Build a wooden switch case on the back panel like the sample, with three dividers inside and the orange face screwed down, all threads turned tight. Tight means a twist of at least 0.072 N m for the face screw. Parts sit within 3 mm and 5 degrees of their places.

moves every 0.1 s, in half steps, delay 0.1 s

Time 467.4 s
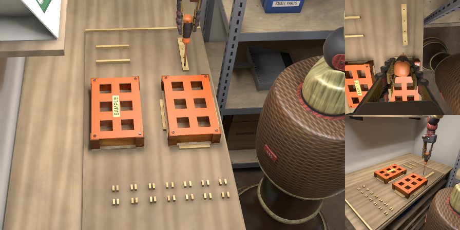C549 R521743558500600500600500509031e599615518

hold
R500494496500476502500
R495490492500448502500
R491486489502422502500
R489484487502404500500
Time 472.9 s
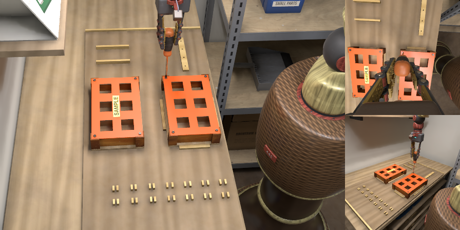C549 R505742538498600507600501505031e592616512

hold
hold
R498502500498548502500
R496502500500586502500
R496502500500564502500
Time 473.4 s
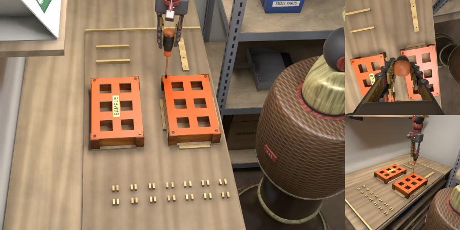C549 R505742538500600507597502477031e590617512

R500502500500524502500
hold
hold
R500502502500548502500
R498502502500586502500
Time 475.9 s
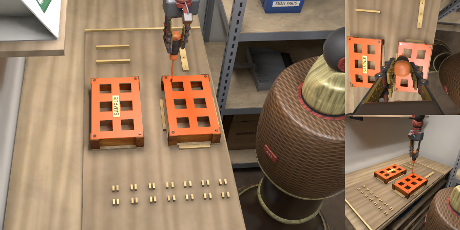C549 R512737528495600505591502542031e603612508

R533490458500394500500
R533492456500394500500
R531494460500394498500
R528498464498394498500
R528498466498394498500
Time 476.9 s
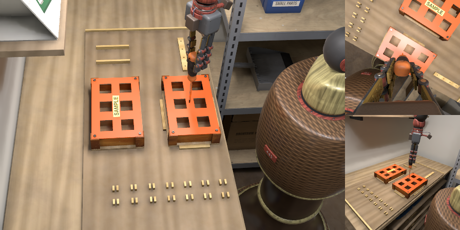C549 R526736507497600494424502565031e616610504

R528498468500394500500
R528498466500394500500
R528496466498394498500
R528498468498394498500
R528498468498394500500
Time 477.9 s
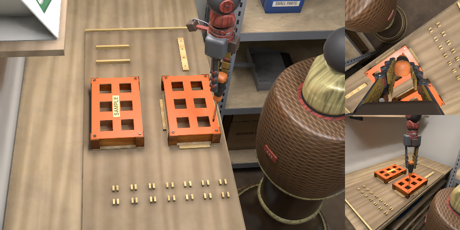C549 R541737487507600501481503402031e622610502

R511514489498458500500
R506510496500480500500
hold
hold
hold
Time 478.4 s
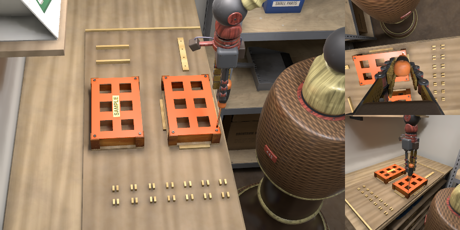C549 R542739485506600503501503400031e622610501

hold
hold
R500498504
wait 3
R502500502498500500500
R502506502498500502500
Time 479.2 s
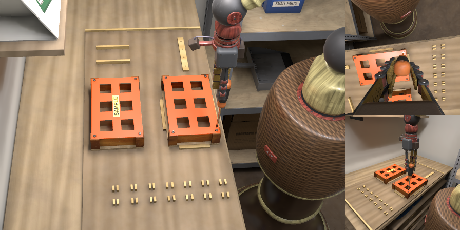C549 R542740486506600502501502400031e622610501

R502508502
R504506502
R504504500
R502506502500506500500
R504508506498544500500
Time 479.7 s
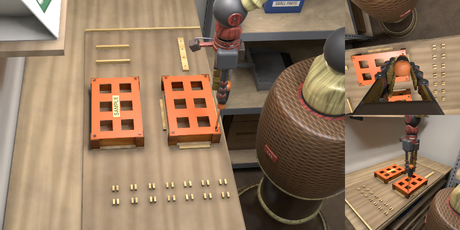C549 R542741485505600502499502400031e621610501

R503510508498588500500
R505510508498606500500
R507510508500610500500
R509510509500610500500
R512510507500610498500
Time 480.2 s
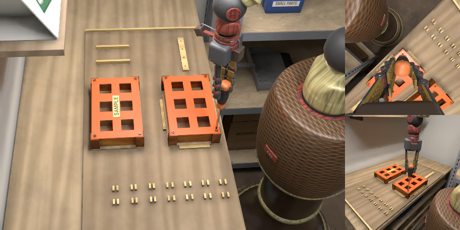C549 R543741487504600496426501433031e623610502

R514510505500610498500
R514510503500610498500
R514510501498610498500
R514510501498610498500
R512510499498610498500
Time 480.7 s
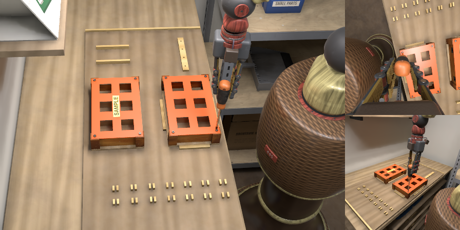C549 R545741488498600493404500528031e630610503

R512510497498610498500e514506503
R510510495498608498500e512506503
R508510495498606498500
R506510492496604498500
R506510492496604498500
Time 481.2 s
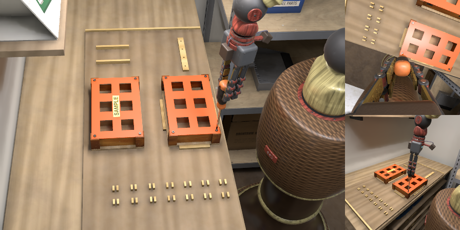C549 R546741486492600498473500596031e634610504

R505510492494604498500
R503508492494604498500
R498504494496608500500
R498506494496608500500
R498506498496576500500
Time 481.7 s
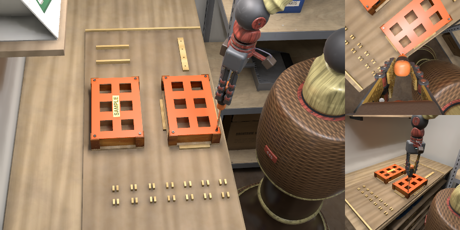C549 R546742484493600504566501575031e631610503

R500504500496532502500
hold
hold
R498504500498548500500
R494502498498586500500
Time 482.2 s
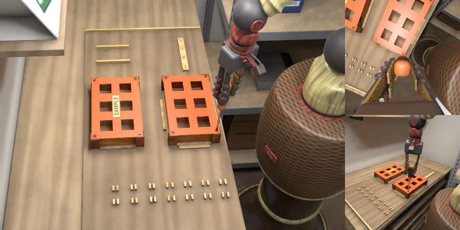C549 R546742484494600505584502554031e629610503

R496502498498564502500
hold
hold
hold
R496502502498548502500
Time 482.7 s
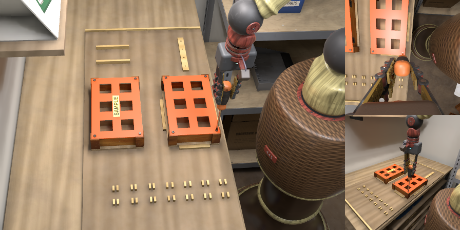C549 R545742483497600507598502520031e628610503

R492502501498586502500
R494502502498564502500
R498502502498524502500
hold
hold
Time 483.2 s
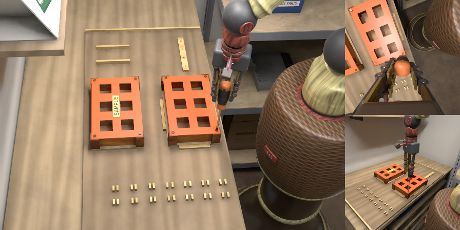C549 R544742483501600507598501478031e625610502

R500502502498532504500
R496502502500558502500
R496502502500544502500
hold
hold
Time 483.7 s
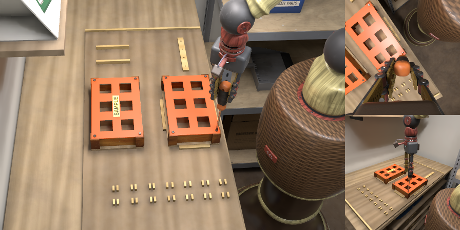C549 R543742483502600507588501452031e623611501

hold
R502492504500498504500
R500482504500494502500
R500482502
hold
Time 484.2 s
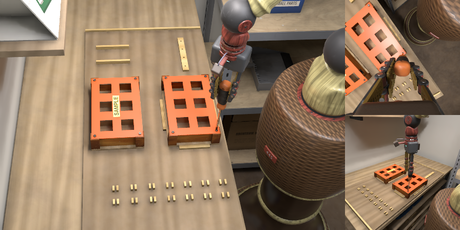C549 R543740484501600506589502454031e625610502

hold
R502496502
R500496502500496500500
R496494502498476500500
R490494501498450500500
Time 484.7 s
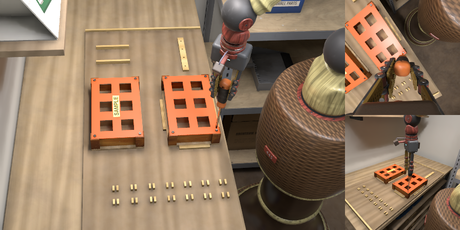C549 R543740483500600506592502461031e625610502

R484492503500424500500
R480492503500406500500
R478492501500398500500
R480492501500394500500
R480492501500392500500
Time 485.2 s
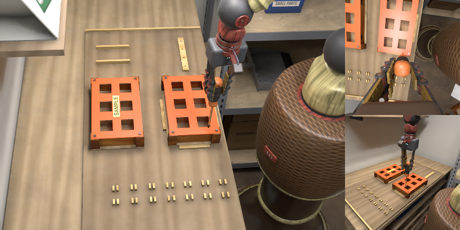C549 R537738483496600504589502545031e624610502

R478492501500392500500
R474492500500392500500
R472494500500394500500
R474496500500394500500
R476496500500392500500
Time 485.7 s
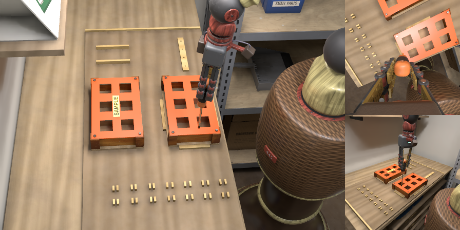C549 R530737483494600499509502600031e620610501

R478496501500392500500
R478496501500392500500
R478496501500392500500
R478496501498392500500
R478498501498392502500
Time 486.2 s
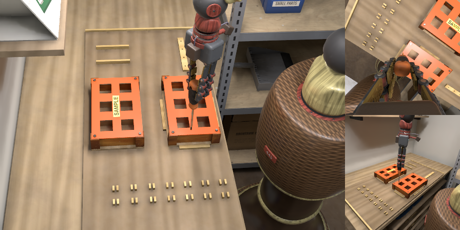C549 R523737483499600494414503551031e611611500

R478498501500392502500
R478496501500392502500
R478496501500392500500
R478496501500394500500
R478498501500394500500
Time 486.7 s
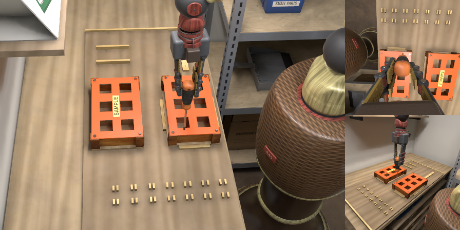C549 R517737483504600495407502463031e602613499

R478498501500392500500
R478496501498392502500
R480496499498396502500
R482498501500402500500
R486506501500426500500
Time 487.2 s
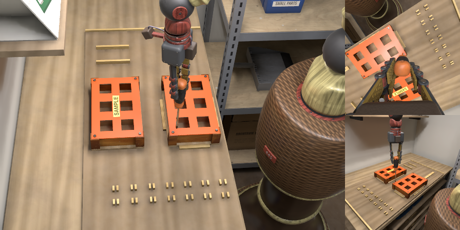C549 R510737483506600501480502402031e595614497

R490512499500456500500
R498508500500480500500
hold
R502496502
hold
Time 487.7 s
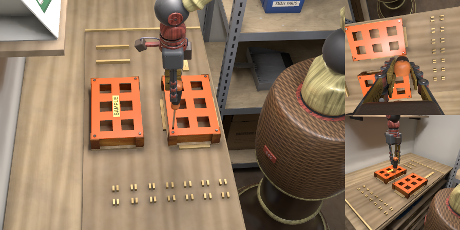C549 R509739482506600502501502400031e593615497

hold
R502502500500498500500
R504508500
R504508500
R502506500
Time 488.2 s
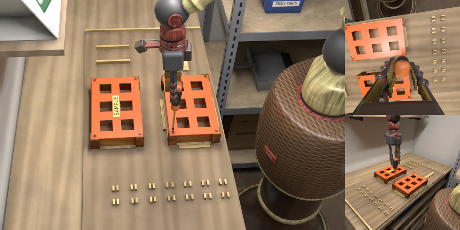C549 R509741482506600502501502400031e592616497

R502506500
R504508502498508502500
R504510504498546502500
R506512506500588502500
R507512508500608500500
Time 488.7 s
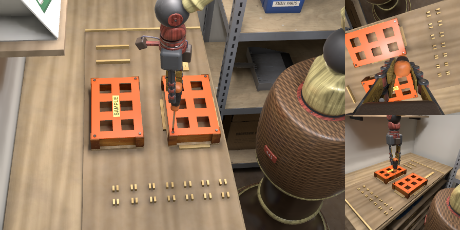C549 R509741483506600500459502409031e592616497

R509512509498610500500
R512512507498610500500
R512512505498612500500
R512512503498612500500
R512512501498612500500
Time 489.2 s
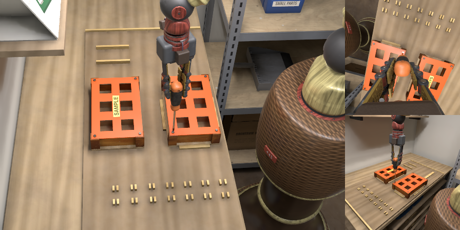C549 R510741485502600494402501479031e596615499

R514512499500612500500
R514512499500612500500
R512512497500610500500
R512512497498610500500
R510512495498612498500
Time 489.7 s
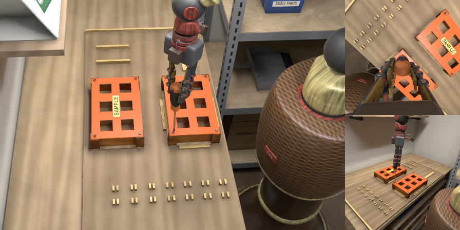C549 R512741484494600495440500580031e601613499

R510512495498612498500
R508512493498610498500
R508510493496610498500
R506510492496612498500
R505510492496612498500
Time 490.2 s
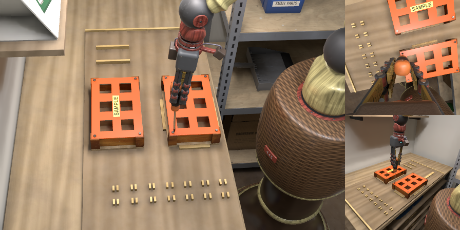C549 R513741482492600502529501596031e603613498

R501510492494610500500
R500510494494604500500
R500510496496566500500
R502510498496524500500
hold
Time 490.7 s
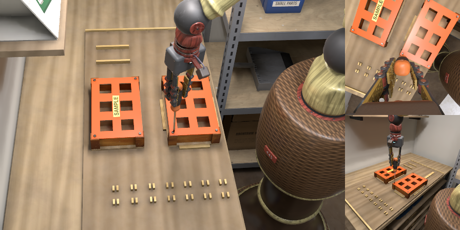C549 R512741481495600507584501554031e600614496

hold
R506498500496496502500
R504490500496494502500
R504488502496496500500
hold
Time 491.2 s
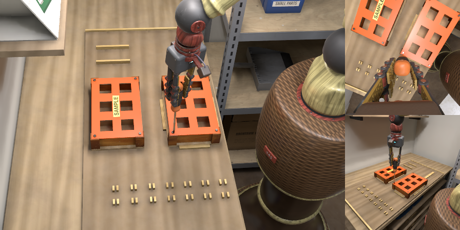C549 R512740480494600504583502556031e602613497

hold
R502496500
hold
hold
hold
R502496500
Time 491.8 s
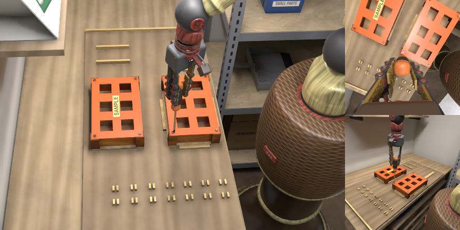C549 R512740480495600504583502556031e602613497

hold
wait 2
R502496502500476500500
R502496504500452500500
R500494504500430500500
R500494504500412500500
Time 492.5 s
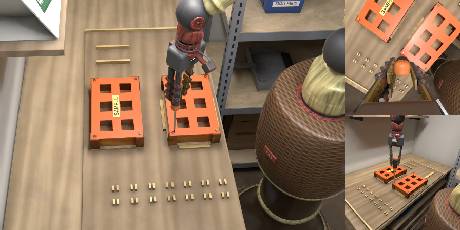C549 R512740481493600501553502585031e603613498

R498494506500402500500
R500494506500400500500
R500494506500400500500
R500494506500400500500
R498492506500400500500
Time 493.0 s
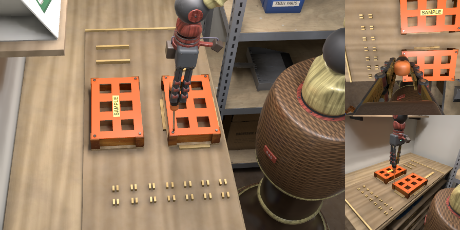C549 R511739482495600496462502593031e602613499

R498492506500398500500
R500494506500398500500
R500494506500400500500
R500492506500400500500
R500492506500398502500
